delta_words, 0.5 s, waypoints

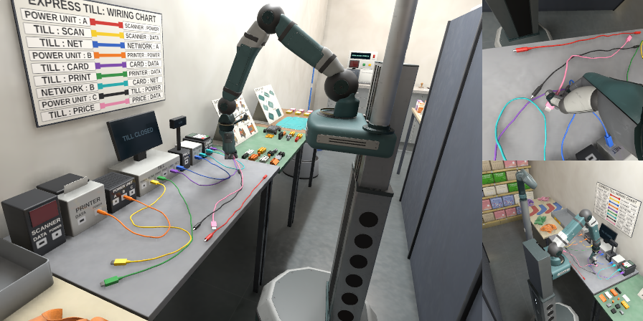R -35 457 1237, -8 80 59, 12 60 -79, 0, tips 51 53 113, 21 47 120, 5 37 70. Base. Camera 1343, 2 36 93, 100 -5 0

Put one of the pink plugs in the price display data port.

R right 106 down 32 near 10 cw 35 tipright 2t496502500i500499500m500500500 B500500500
